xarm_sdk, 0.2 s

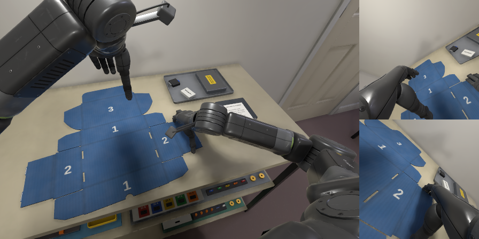R 444 -240 3, 1 -1 -100, 100 -3 1, 96, tips 15 -27 114, 20 121 115, 3 123 115, -13 120 113, -28 112 96. L 498 -79 254, 0 0 -100, -100 0 0, 96, tips 15 12 123, 21 -106 124, 4 -106 125, -13 -107 122, -28 -104 102. Base. Head -26 44. Camera 111 -38 524, 59 -32 -75, -44 -90 4
right.set_servo_cartesian([443.6, -239.5, 3.0, 179.3, 0.4, 88.4])
right.set_gripper_position(850)
right.move_thumb(15.0, -27.5, 114.1)
right.move_index(20.1, 121.3, 114.7)
right.move_middle(3.2, 123.3, 114.8)
right.move_ring(-12.7, 120.1, 113.2)
right.move_little(-28.0, 112.5, 96.4)
left.set_servo_cartesian([497.5, -79.1, 253.9, 179.9, 0.1, -89.9])
left.set_gripper_position(850)
left.move_thumb(15.1, 12.0, 123.1)
left.move_index(21.1, -105.7, 124.2)
left.move_middle(4.0, -106.2, 125.3)
left.move_ring(-12.5, -106.9, 121.6)
left.move_little(-28.1, -104.4, 102.2)
base.move(0.0, 0.0, 0.0)
head.move(-26.1, 43.5)

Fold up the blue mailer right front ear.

right.set_servo_cartesian([436.0, -225.2, 0.7, 180.1, 0.3, 90.5])
right.move_thumb(15.0, -26.5, 114.1)
right.move_index(21.0, 115.8, 117.7)
right.move_middle(4.1, 119.9, 116.8)
right.move_ring(-12.5, 119.8, 113.3)
right.move_little(-28.0, 112.1, 97.0)
left.set_servo_cartesian([497.6, -79.4, 253.9, 179.9, 0.1, -89.9])
